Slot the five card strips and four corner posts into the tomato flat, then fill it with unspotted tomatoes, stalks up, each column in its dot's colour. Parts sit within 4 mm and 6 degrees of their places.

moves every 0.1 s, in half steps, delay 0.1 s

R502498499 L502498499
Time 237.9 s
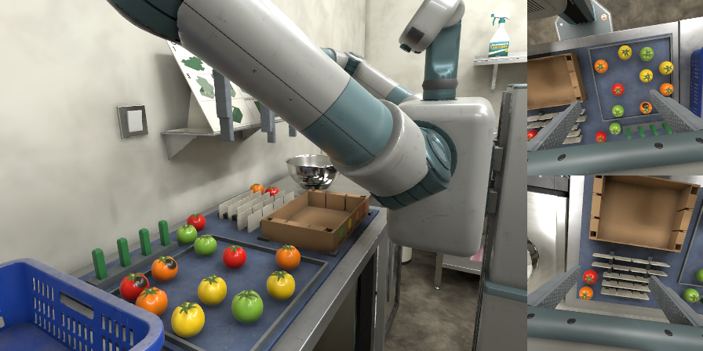C514 R512539514500600500446500416128e579484565 L490522417500600500446500416128e476471335

R502494499 L502494499
R502482499e497486499 L502482499e497486503
R502466499e498470501 L504466500e497468503
R504448500e498454501 L504448500e499452503
R504436500e497446499 L504436500e500444504
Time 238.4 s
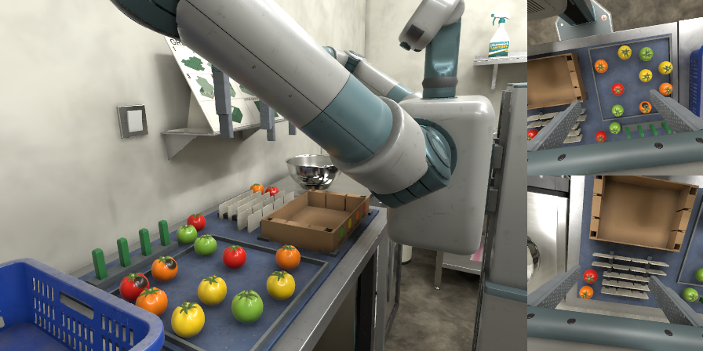C514 R512535514500600500446500416128e579479565 L489519417500600500446500416128e476467335

R504434500e499444498 L504434498e500444504
R502440499e497446499 L502438499e497446503
R502444499e497448499 L502444499e497446503
R502448499e496450502 L502448499e497448503
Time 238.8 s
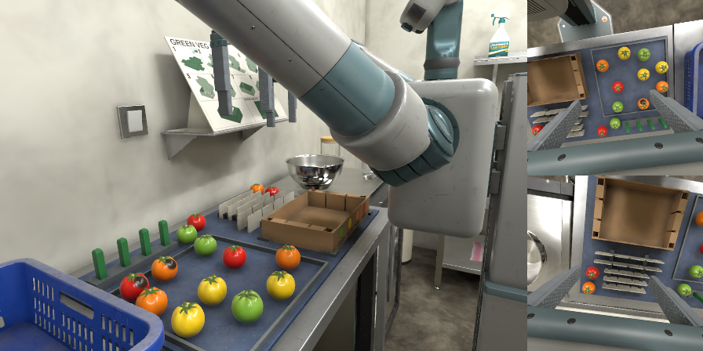C514 R512524514500600500446500416128e579470564 L490508417500600500446500416128e476457335

R502446499e498450501 L503448501e497448503
R504446500e498450501 L504446500e497448503
R504446500e498450501 L504446500e497448503
R504452500e496452502 L504452498e496450502
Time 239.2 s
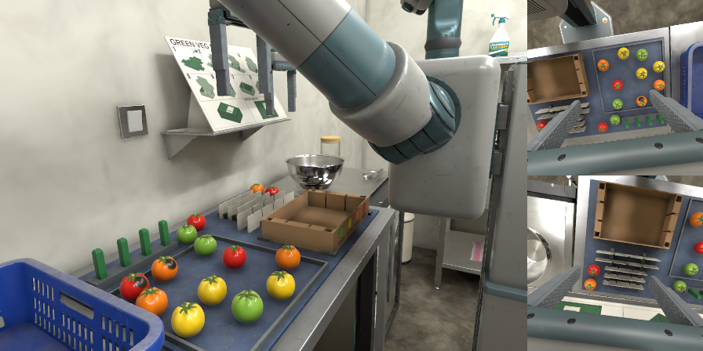C514 R512515514500600500446500416128e579461564 L490499417500600500446500416128e476448335

R502464499e497458503 L502464499e496456502
R502480499 L502480499
hold
hold
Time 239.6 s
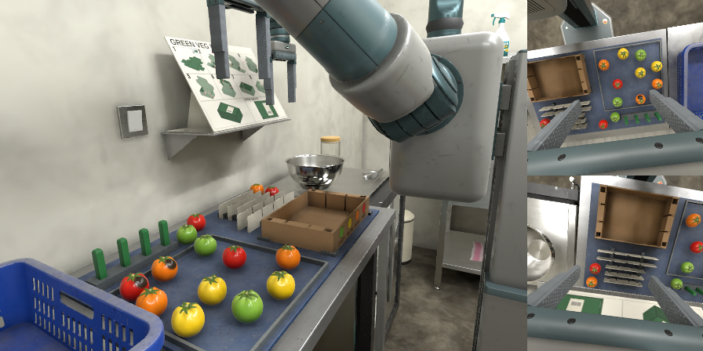C514 R512510514500600500446500416128e579455565 L490494417500600500446500416128e476442335

hold
hold
hold
B499500499
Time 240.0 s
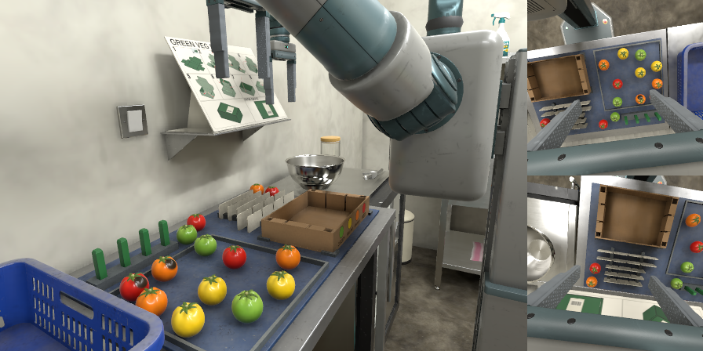C514 R512510514500600500446500416128e579455565 L490494417500600500446500416128e476442335

B493501491
B483503478
B471505463
B461506450
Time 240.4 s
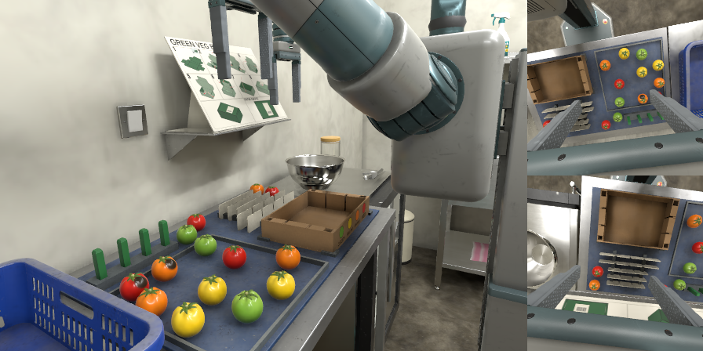C514 R521511515501600500442500419128e592455561 L493494420501600500442500419128e477442338

B452508438
B446510429
B442512424
B441512423
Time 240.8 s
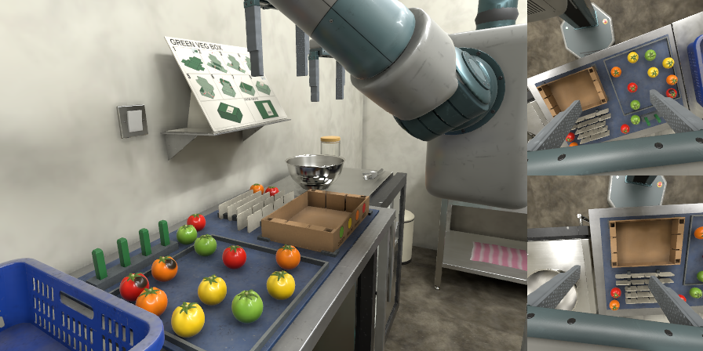C514 R559510513500600500427500432128e636455545 L513494424500600500427500432128e479442348

B442512424
B446511429
B452509436
B460507447
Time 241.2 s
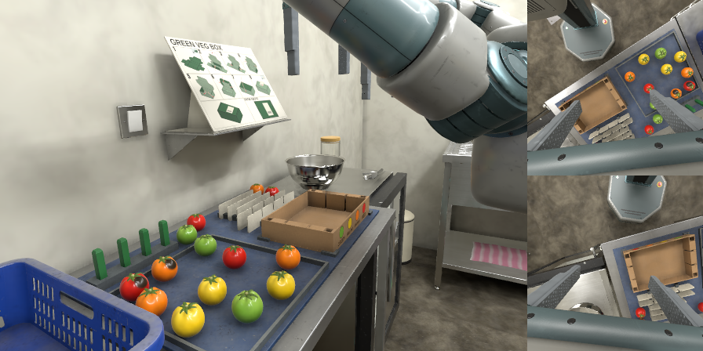C514 R595510502500600500415500448128e676455519 L532494425500600500415500448128e483442358

B470505460
B481503475
hold
hold
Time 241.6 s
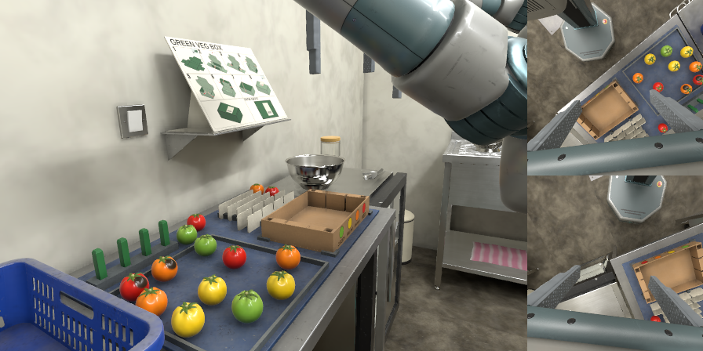C514 R608510496500600500411500455128e691455506 L539494425500600500411500455128e485442362

hold
hold
hold
hold
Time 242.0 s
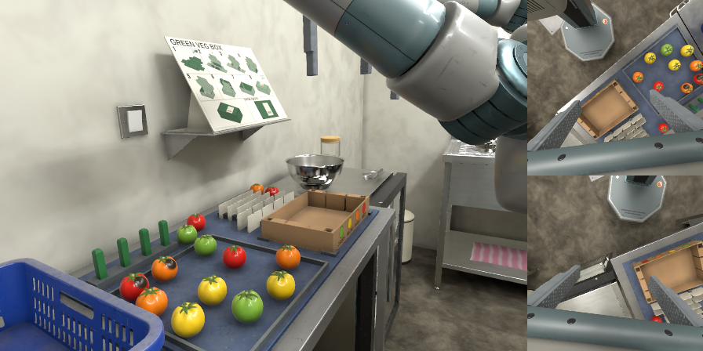C514 R607510498500600500411500455128e691455507 L538494426500600500411500455128e485442362

hold
hold
hold
R520500506 L495514513501490502460
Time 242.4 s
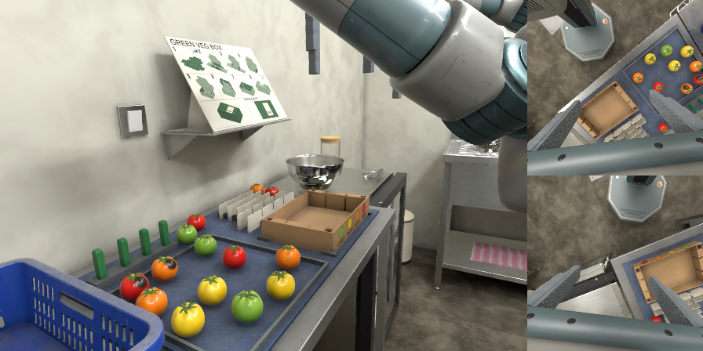C514 R608510497500600500411500455128e691455506 L539494425500600500411500455128e485442361

R543498513 L488532527503478501460
R576496523 L480556548506460504460
R599496534e592524494 L473576567506448504460e494512536
R613498541e602528489 L466588579507440506460e498510545
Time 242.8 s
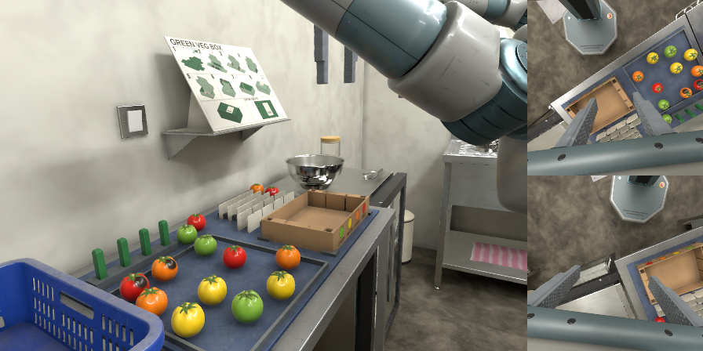C514 R617510500500600500411500455128e701458506 L535502432499600502421500439048e484444365

R613500541e601530485 L461594583506436508478e501508555
R594500532 L459596584506434508500e502510563
R567498522 L456596583507432510500e505510570
R538498511 L456596583507432510500e509512577
